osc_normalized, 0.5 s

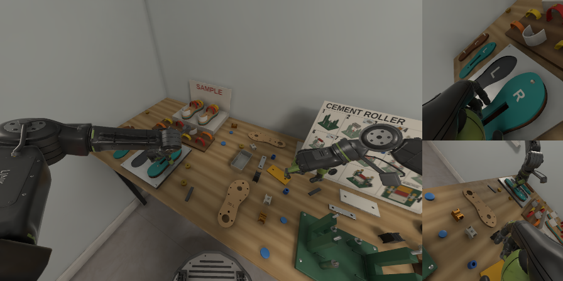R 360 -297 113, 0 0 -100, 16 99 0, 39, tips 16 10 115, 15 84 116, 6 43 74, -10 40 66, -22 39 59. L 493 218 31, 0 0 -100, -52 -85 0, 31, tips 16 -16 108, 16 -78 109, 6 -46 63, -10 -42 56, -22 -42 51. Base. Head 1 44. Camera 104 0 543, 72 1 -70, 2 -100 0

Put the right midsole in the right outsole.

[0.000, 0.000, 0.000, 0.000, 0.000, 0.000, 0.20, 0.000, 0.000, 0.000, 0.000, 0.000, 0.000, 0.000, 0.000, 0.000, 0.000, 0.000, 0.000, 0.000, 0.000, 0.000, -0.002, 0.000, 0.029, 0.000, 0.000, 0.000, 0.26, -0.003, 0.095, 0.053, -0.013, -0.103, 0.066, 0.000, 0.000, 0.000, 0.003, 0.002, -0.005, 0.000, 0.000, 0.000, 0.000, 0.000, 0.000, 0.000, 0.000]
